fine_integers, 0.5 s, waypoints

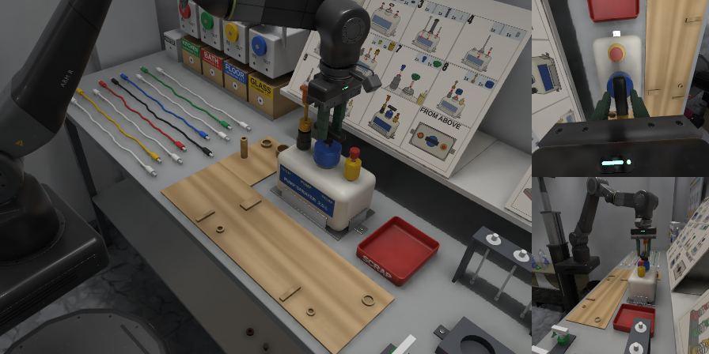R 609 -332 988, -1 0 -100, -100 8 1, 35. Base. Camera -50 -762 1510, 56 52 -65, 69 -73 1
60923,-33197,98780,21242,-23086,-86,3480,0,0,0

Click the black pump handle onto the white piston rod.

60266,-33207,101529,21240,-23083,-121,5893,-1,2,1
